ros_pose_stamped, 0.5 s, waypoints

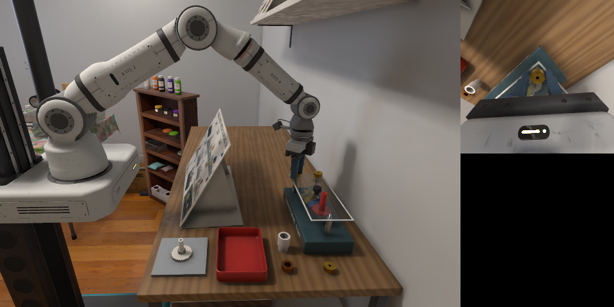R 708 80 920, 0 0 -100, 61 79 0, 33. Base. Camera 459 -706 1324, 4 92 -39, 100 -4 1
pose: {position: {x: 0.7083, y: 0.0797, z: 0.9198}, orientation: {x: -0.323, y: -0.946, z: -0.001, w: 0.003}}
gripper: {position: 0.0333}
base: {forward: 0.0000, left: 0.0000, turn_left: 0.000}

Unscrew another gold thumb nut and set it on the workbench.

pose: {position: {x: 0.7084, y: 0.0804, z: 0.9190}, orientation: {x: -0.800, y: -0.600, z: 0.000, w: 0.002}}
